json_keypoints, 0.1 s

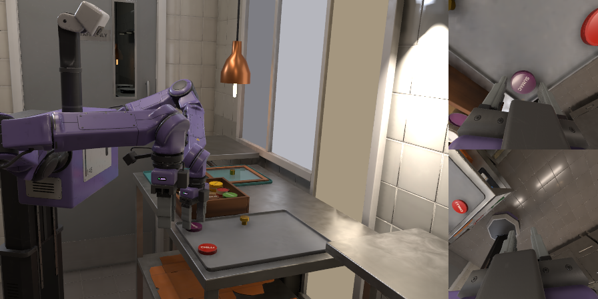R 454 -354 196, 0 0 -100, 6 -100 0, 32. L 432 38 29, 0 0 -100, -40 -91 0, 66. Base. Camera 695 -1203 561, -13 97 -22, 99 15 4
{"right": {"points": [453.4, -353.6, 316.4, 451.9, -328.1, 196.3, 455.2, -380.0, 196.5]}, "left": {"points": [432.8, 38.1, 149.3, 414.9, -1.1, 29.4, 449.7, 77.5, 29.3]}, "base": [0.0, 0.0, 0.000]}

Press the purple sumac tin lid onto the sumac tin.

{"right": {"points": [453.3, -353.2, 316.6, 451.8, -327.7, 196.5, 455.0, -379.6, 196.7]}, "left": {"points": [432.2, 39.1, 137.9, 414.7, -0.9, 18.1, 449.5, 77.7, 17.6]}}
